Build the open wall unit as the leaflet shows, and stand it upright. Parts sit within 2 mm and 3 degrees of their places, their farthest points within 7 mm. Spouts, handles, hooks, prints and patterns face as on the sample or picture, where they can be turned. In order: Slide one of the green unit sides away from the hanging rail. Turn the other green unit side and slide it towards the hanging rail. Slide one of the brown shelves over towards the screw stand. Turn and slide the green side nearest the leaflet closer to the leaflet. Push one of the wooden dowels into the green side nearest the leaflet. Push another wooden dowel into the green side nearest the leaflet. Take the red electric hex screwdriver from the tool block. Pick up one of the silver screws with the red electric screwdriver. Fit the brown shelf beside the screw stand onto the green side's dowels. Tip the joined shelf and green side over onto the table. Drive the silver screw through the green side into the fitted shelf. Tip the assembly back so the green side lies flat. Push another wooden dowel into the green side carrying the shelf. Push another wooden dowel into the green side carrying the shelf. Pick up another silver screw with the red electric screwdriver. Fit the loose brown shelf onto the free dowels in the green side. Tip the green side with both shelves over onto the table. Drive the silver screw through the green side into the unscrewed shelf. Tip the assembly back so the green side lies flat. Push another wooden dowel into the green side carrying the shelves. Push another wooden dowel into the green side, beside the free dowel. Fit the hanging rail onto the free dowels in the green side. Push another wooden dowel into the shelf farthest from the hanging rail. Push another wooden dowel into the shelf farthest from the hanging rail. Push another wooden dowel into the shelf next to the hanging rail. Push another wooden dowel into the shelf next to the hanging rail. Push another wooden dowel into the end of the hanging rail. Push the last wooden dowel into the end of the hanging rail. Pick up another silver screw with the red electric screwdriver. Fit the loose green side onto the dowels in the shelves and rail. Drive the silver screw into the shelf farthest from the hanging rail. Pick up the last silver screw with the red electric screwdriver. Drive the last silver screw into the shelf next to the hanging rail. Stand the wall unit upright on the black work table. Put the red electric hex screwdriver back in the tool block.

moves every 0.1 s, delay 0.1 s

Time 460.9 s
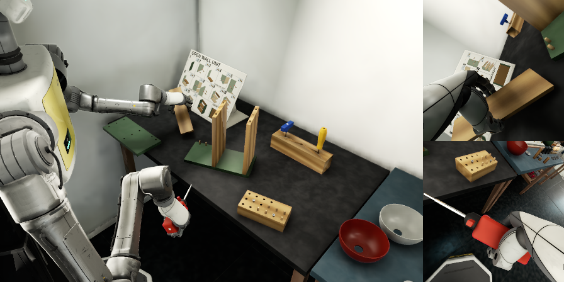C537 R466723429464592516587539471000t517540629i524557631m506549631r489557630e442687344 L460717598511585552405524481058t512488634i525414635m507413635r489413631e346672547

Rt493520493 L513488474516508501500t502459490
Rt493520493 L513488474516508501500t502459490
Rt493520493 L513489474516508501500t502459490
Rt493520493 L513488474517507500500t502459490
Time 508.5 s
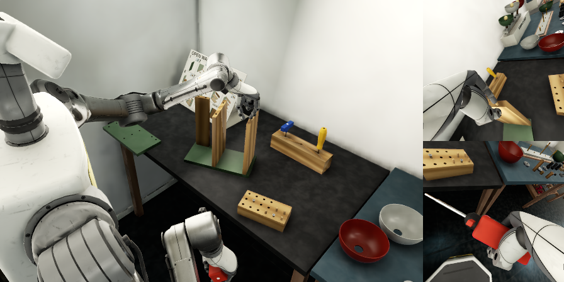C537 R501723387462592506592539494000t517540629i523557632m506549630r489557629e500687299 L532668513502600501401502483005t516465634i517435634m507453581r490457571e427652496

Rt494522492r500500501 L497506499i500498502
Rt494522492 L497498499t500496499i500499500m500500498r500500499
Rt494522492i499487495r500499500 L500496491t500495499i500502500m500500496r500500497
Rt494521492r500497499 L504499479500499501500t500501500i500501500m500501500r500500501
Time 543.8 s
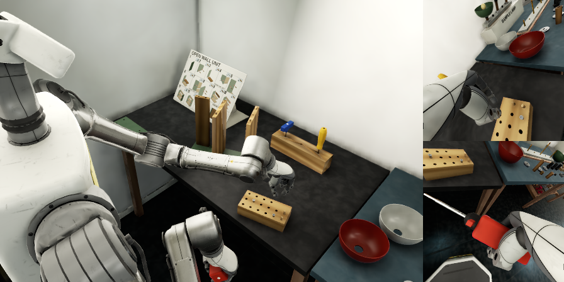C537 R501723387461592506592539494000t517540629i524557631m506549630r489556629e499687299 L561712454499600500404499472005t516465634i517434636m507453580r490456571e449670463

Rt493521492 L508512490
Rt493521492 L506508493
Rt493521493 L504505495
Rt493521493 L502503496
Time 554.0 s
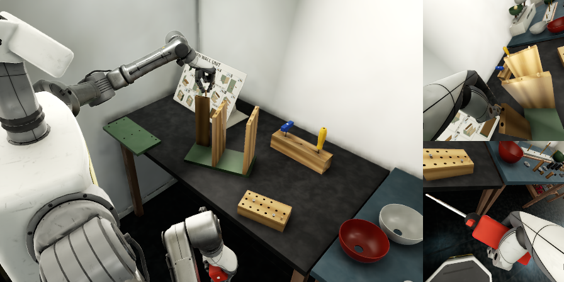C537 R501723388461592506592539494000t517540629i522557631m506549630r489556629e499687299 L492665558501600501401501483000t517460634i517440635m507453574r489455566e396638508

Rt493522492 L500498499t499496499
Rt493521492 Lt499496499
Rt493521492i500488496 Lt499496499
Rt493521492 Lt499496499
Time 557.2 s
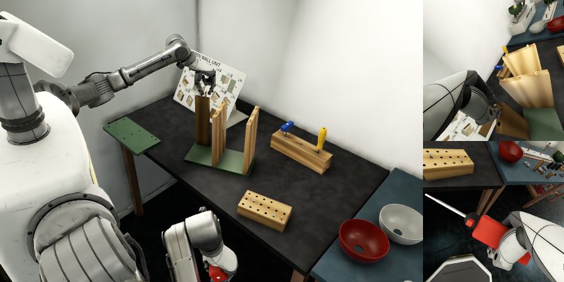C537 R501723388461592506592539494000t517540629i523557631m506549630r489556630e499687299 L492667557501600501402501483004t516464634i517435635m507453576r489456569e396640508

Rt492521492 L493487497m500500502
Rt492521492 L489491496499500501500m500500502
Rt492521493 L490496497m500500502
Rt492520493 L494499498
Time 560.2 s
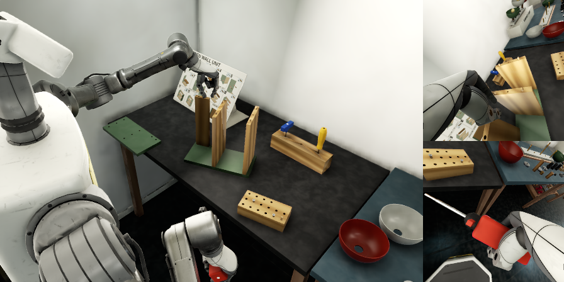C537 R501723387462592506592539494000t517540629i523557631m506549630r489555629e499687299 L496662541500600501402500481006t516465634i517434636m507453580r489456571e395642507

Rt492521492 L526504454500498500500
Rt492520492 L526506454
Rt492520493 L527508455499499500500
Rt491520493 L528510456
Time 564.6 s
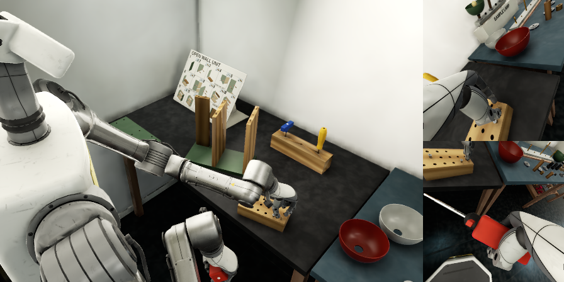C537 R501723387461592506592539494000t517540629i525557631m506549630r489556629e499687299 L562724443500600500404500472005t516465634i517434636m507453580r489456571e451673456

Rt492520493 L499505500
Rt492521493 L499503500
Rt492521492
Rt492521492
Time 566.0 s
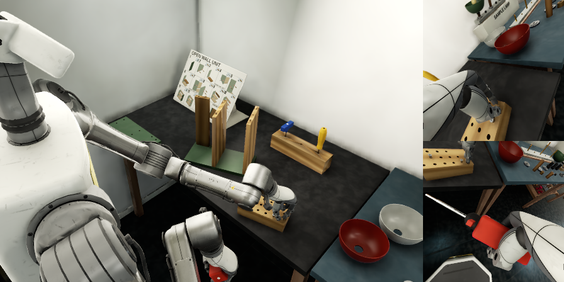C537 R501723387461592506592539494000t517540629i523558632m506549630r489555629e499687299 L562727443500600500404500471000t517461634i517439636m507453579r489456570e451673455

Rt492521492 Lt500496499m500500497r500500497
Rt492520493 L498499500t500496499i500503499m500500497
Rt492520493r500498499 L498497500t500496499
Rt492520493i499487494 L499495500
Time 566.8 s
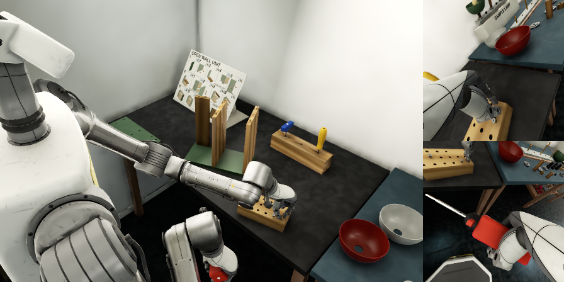C537 R501723387461592506592539494000t517540629i523556631m506549630r489555629e499687299 L562725443500600500404500471000t517461634i517440635m507453574r489456566e451673455

Rt491521493
Rt491521492
Rt491521492
Rt491521492r500499500 L499493500
Rt491520493 L499484500
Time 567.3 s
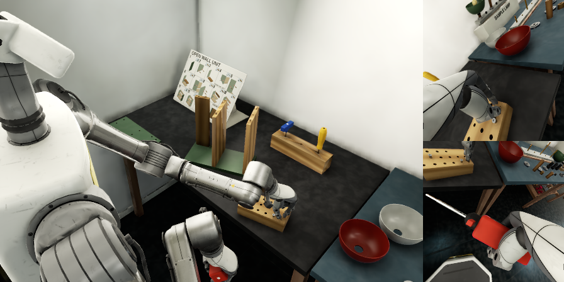C537 R501723387461592506592539494000t517540629i522556631m506549630r489555629e499687299 L562725443500600500404500471000t517461634i517440635m507453574r489456566e451673455

Rt491520493 L497475503
Rt491520493i500489496 L493467507500501500500e499492517
Rt491520493 L487464517e494491525
Rt491521492 L481466529500501500500
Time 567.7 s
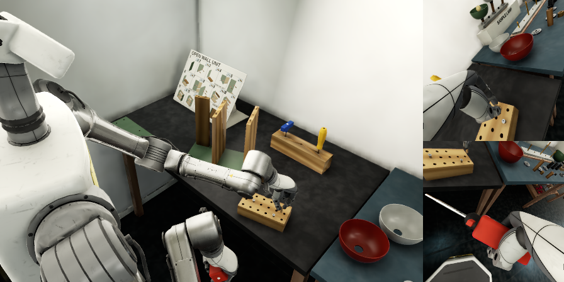C537 R501723387461592506592539494000t517540629i524556631m506549630r489556629e499687299 L559711447500600500404500472000t517461634i517440635m507453574r489456566e449670462

Rt491521492 L477468535
Rt491521493 L476469536499501501500
Rt491520493r500498499 L476470536
Rt491520493 L476470536500501500500
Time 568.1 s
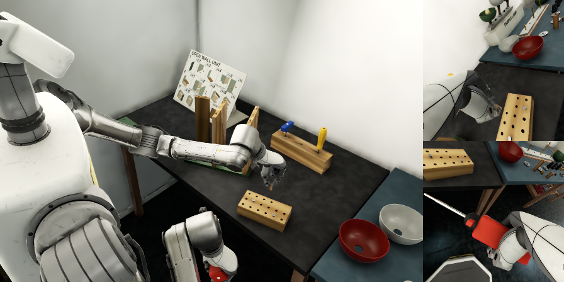C537 R501723387461592506592539494000t517540629i524556631m506549630r489556630e499687299 L550700460500600500404500473000t517461634i517440635m507453574r489456566e443668472

Rt491521492 L475471537500502500500
Rt491521492 L475472537e480483530
Rt491521492 L475473538500501501500t500495498r500499499
Rt491520493 L475474538
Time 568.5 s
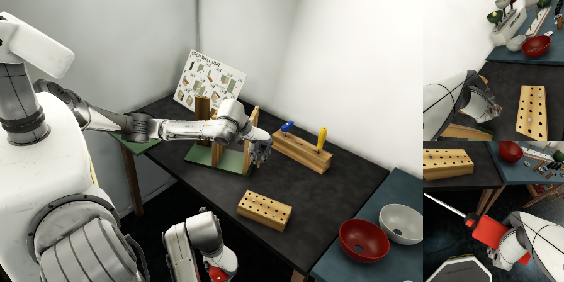C537 R501723387461592506592539494000t517541629i524556631m506549630r489556629e499687299 L540688476500600500403500475000t517461634i517440635m507453574r489456566e433663485

Rt491520493 L474475538500501501500
Rt491520493 L474476539
Rt491520493 L474478539500501500500
Rt491521493 L473480539500501500500
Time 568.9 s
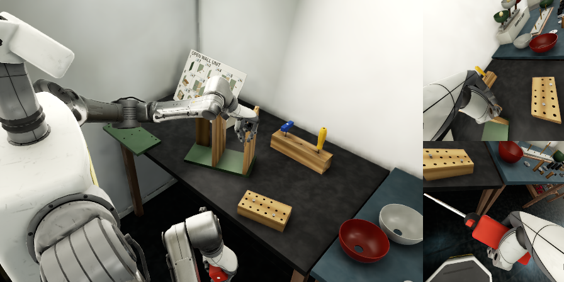C537 R501723387461592506592539494000t517540629i524556631m506549630r489556629e499687299 L528677493500600500403500476000t517460634i517440636m507453574r489455565e422656495

Rt491521493 L473481540500501500500
Rt491521492 L473482540500501500500
Rt491521492r500499500 L473484541500501500500
Rt491521492 L472486541500501501500
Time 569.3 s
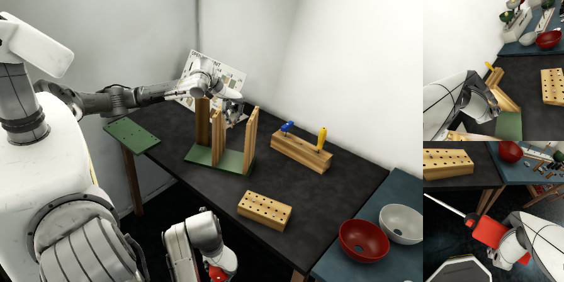C537 R501723388461592506592539494000t517540629i524556631m506549630r489556629e499687299 L517670511500600500403500478000t517460634i517440636m507453574r489455565e409648503

Rt491521493 L472488541
Rt491520493r500498499 L472489541500501500500
Rt491521493 L472492541
Rt491521492 L472493542501501500500
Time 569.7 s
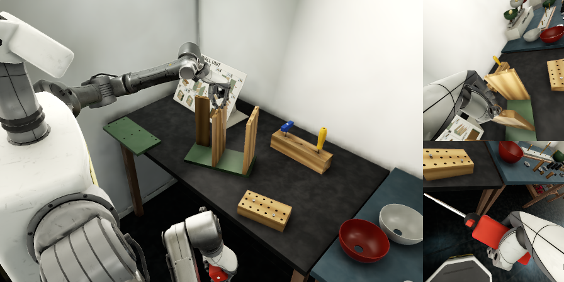C537 R501723388461592506592539494000t517540629i524556631m506549630r489556629e499687299 L504665530500600499402500479000t517460634i517440636m507453574r489455565e398641507

Rt491521492 L472494542t500496499
Rt491521492r500499500 L472496541500501501500
Rt491521493 L474497537500501501500
Rt491520493 L478497532501501500500
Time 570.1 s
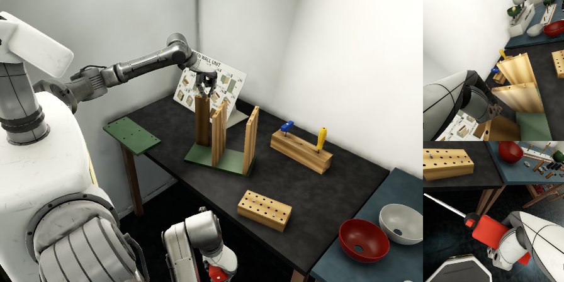C537 R501723388461592506592539494000t517540629i524556631m506549630r489556629e499687299 L490663550500600499402499481000t517460634i517440636m507453574r489455565e389633510

Rt491521493 L483497525
Rt491521492 L487498517
Rt491521492 L491498511
Rt491521492 L493498508
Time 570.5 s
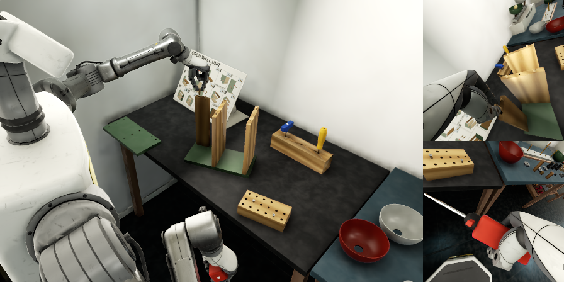C537 R501723388461592506592539494000t517540629i524556631m506549630r489556629e499687299 L485663559500600500402500482000t517460634i517440636m507453574r489455565e388631510

Rt491521493 L496498504
Rt491520493
Rt491521493 L499498499500501500500
Rt491521492
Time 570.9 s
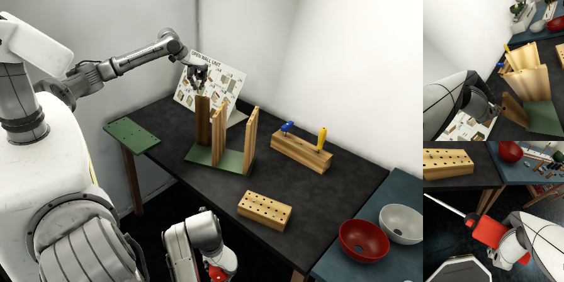C537 R501723388461592506592539494000t517540629i524556631m506549630r489556629e499687299 L483663561500600500402500482000t517460634i517440636m507453574r489455565e387630511

Rt491521492 Lt500496499i501504499
Rt491521492
Rt491521493
Rt491520493 L500498497
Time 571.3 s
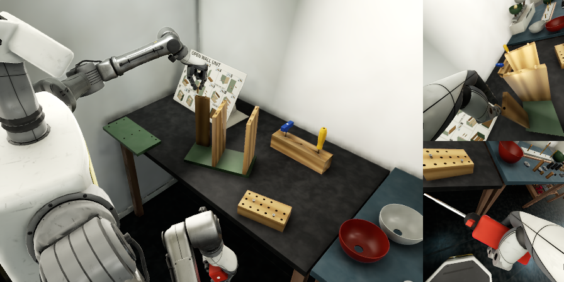C537 R501723388461592506592539494000t517540629i524556631m506549630r489556629e500687299 L483663561500600500402500483000t517460634i518440636m507453574r489455565e387630511

Rt491521493 L501498496
Rt491521492
Rt491521492
Rt491521492
Rt491521493
Rt491520493 L499499499
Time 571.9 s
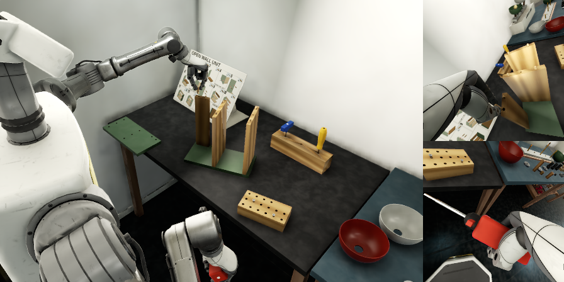C537 R501723388461592506592539494000t517540629i524556631m506549630r489556629e500687299 L484663560500600500402500483000t517460634i518440636m507453574r489455565e387630511

Rt491521493 L500501499501500498500
Rt491521492 L500502499501500496500
Rt491521492 L500502499501500497500
Rt491521492 L500502499501500498500
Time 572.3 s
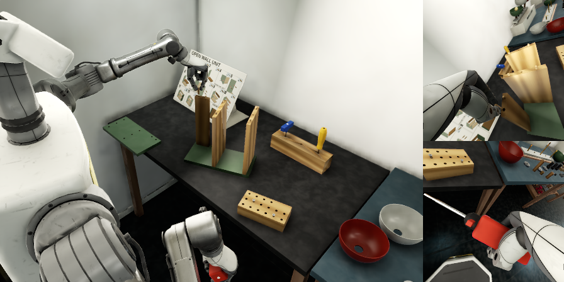C537 R501723388461592506592539494000t517540629i524556631m506549630r489556629e500687299 L484664561503600501402503483000t517460634i518440636m507453574r489455565e386632510

Rt491521493
Rt491520493
Rt491520493
Rt491521492
Rt491521492 L499498497
Rt491521492 L498499496
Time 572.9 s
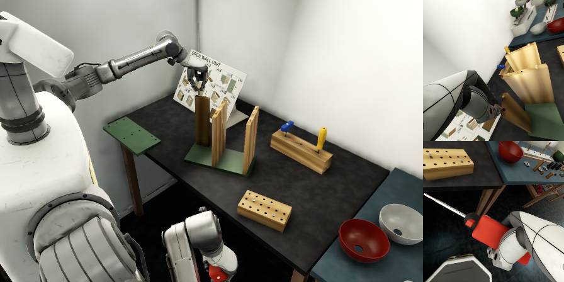C537 R501723388461592506592539494000t517540629i524556631m506549630r489556629e500687299 L484665561504600501402504483000t517460634i518440636m507453574r489455565e386632510

Rt491520493r500498499 L498500495500500499500
Rt491520493 L498500495
Rt491520493 L499500497
Rt491521493 L501501499
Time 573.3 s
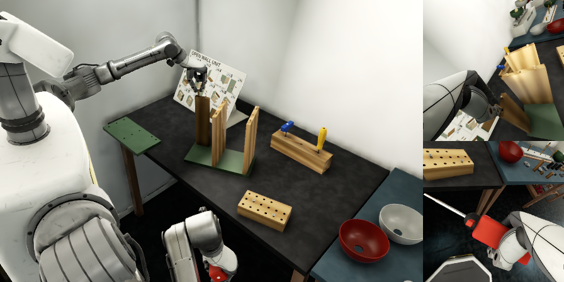C537 R501723388461592506592539494000t517540629i524556631m506549630r489556629e500687299 L484665559505600501402505483000t517460634i518440636m507453574r489455565e384633509

Rt491521493 L501502499
Rt491521492r500499500 L500503499
Rt491521492 L499503498
Rt491521492 L499501498
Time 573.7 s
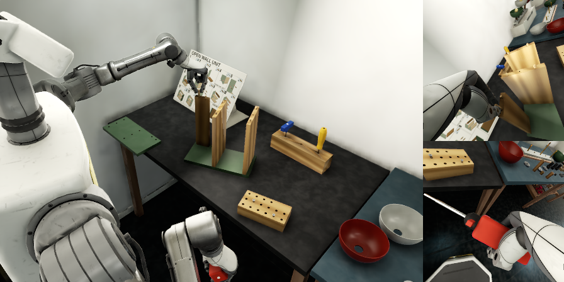C537 R501723388461592506592539494000t517540629i524556631m506549630r489556629e500687299 L484666560505600501402505483000t517460634i518440636m507453574r489455565e385634509

Rt491521493 L500500498
Rt491520493
Rt491521493
Rt491521492 Lt500497499i500502499
Rt491521492 Lt500499500i500501500
Rt491521492 Lt500501500i500499500
Rt491521493
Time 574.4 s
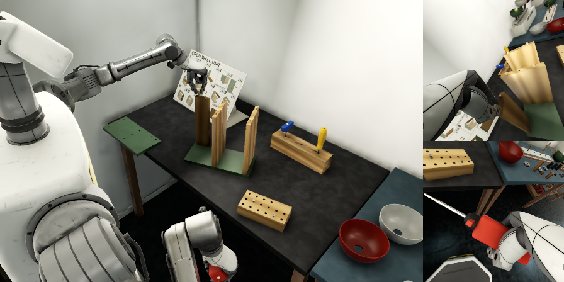C537 R501723388461592506592539494000t517540629i524556631m506549630r489556629e500687299 L484667560505600501402505483000t517461634i518440636m507453574r489455565e385634509

Rt491520493 Lt500501500i500499500
Rt491521493 Lt500501500i500498500
Rt491521492 Lt500503500i500496500
Rt491521492
Rt491521492 Li499496500m500500502r500500502
Rt491521493 Lm500501503r500501504
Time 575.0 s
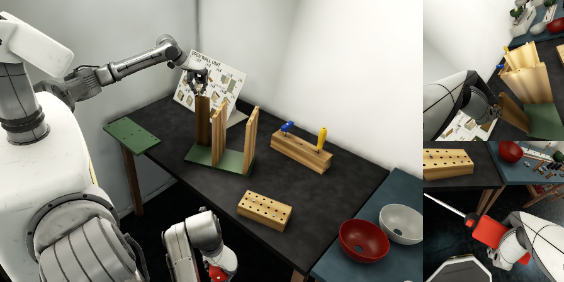C537 R501723388461592506592539494000t517540629i524556631m506549630r489556629e500687299 L484667560505600501402505483004t516464634i518436636m507453574r489455565e385634509

Rt491520493 L499497499m500501504r500501504
Rt491521493 L499490499m500500502r500501503
Rt491521492 L498485498m500500502r500500502
Rt491521492 L494487496500500503500m500500502r500500502
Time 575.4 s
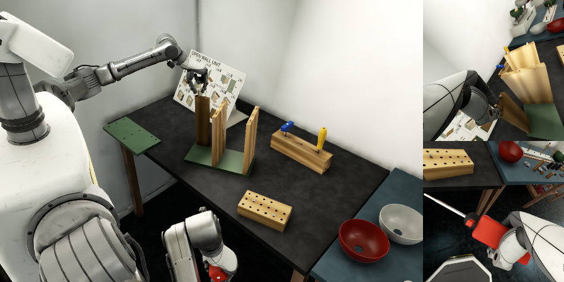C537 R501723388461592506592539494000t517540629i524556631m506549630r489556629e500687299 L484665560505600501402505483005t516465634i517434636m507453578r489456570e385633510

Rt491521492 L490491496500500505500
Rt491521493 L491496497
Rt491520493 L495499498499500502500
Rt491521493
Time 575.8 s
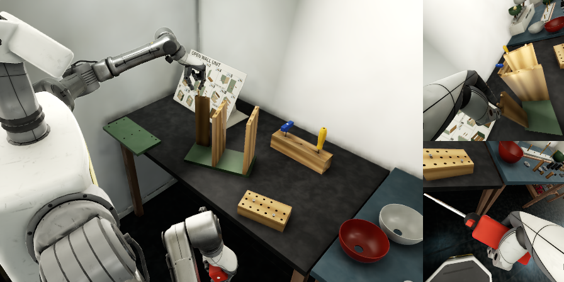C537 R501723387461592506592539494000t517540629i524556631m506549630r489556629e500687299 L481662559501600501402501483005t516465634i517433636m507454580r489456571e383630510

Rt491521492 L499499498500500500500
Rt491521492
Rt491521492 L499498498
Rt491521493
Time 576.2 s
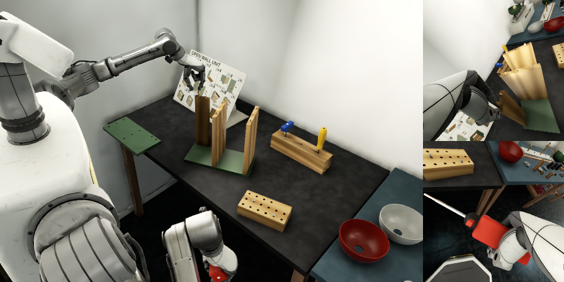C537 R501723388461592506592539494000t517540629i524556631m506549630r489556629e500687299 L481663559500600500402500483005t516465634i517433636m507454580r489456571e383630510

Rt491520493
Rt491521493 L499500498
Rt491521492 L498501498
Rt491521492 L498504498
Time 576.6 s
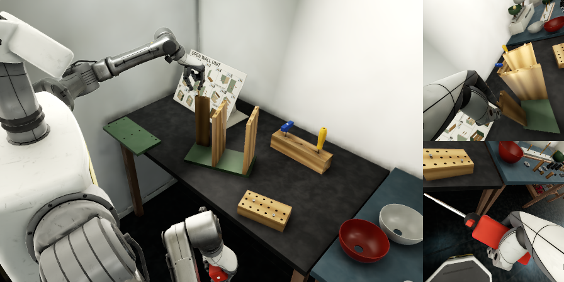C537 R501723388461592506592539494000t517540629i524556631m506549630r489556629e500687299 L481663559500600500402500483005t516465634i517433636m507454580r489456571e383630510

Rt491521492 L499507499
Rt491521493 L499511499
Rt491520493 L499514498
Rt491521493 L499515498
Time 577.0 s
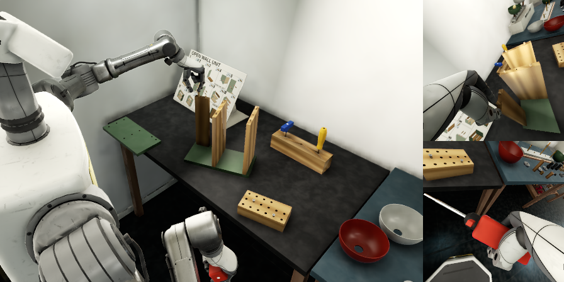C537 R501723387461592506592539494000t517540629i524556631m506549630r489556629e500687299 L480665559500600501402500483005t516465634i517434635m507454580r489456571e383632510

Rt491521492 L499517499
Rt491521492 L499516499
Rt491521492
Rt491521493 L497512498499500502500i499497501
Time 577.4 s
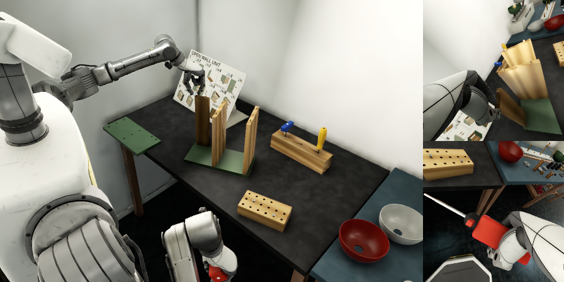C537 R501723387462592506592539494000t517540629i524556631m506549630r489556629e500687299 L481668559502600501402502483004t516465634i517436634m507454580r489456571e383633509

Rt491520493
Rt491521493 Li499496502
Rt491521492 L498506499
Rt491521492 L498498499
Rt491521492 L503490497499501501500i499496501
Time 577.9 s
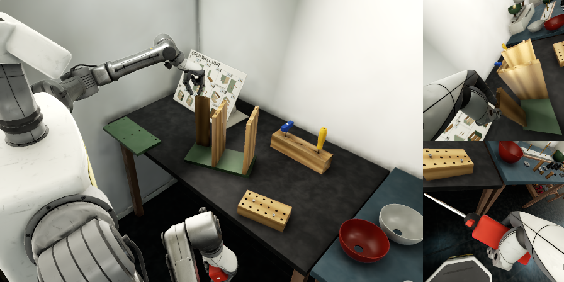C537 R501723387461592506592539494000t517540629i524556631m506549630r489556629e500687299 L481668559501600501402501483005t516465634i517435635m507453580r489456571e383633509

Rt491521493 L512481494499503500500
Rt491520493 L524481490500504499500i500501499
Rt491521493 L537490485500505498500
Rt491521492 L544497483499505498500
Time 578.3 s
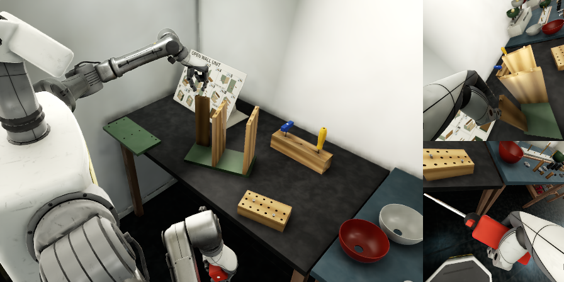C537 R501723388462592506592539494000t517540629i524556631m506549630r489556629e500687299 L486663557501600499401501486006t516465634i516432636m507453580r489456571e388631510

Rt491521492 L546499484499505498500
Rt491521492 L542499486500504498500
Rt491521493 L536498487500504498500
Rt491520493 L528498488500503498500
